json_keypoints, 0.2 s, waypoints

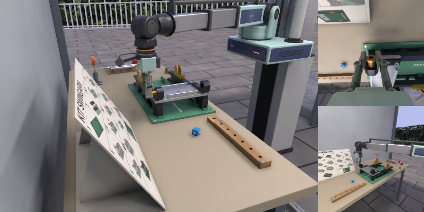R 801 352 917, 1 0 -100, -1 -100 0, 25. Base. Camera 1014 1127 1237, -28 -86 -43, -95 33 -3
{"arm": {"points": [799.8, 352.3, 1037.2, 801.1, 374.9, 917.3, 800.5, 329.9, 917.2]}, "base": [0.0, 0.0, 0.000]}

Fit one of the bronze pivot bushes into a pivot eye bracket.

{"arm": {"points": [789.0, 352.7, 1037.2, 789.8, 363.3, 917.2, 789.5, 342.0, 917.2]}, "base": [-0.1, -0.4, 0.000]}
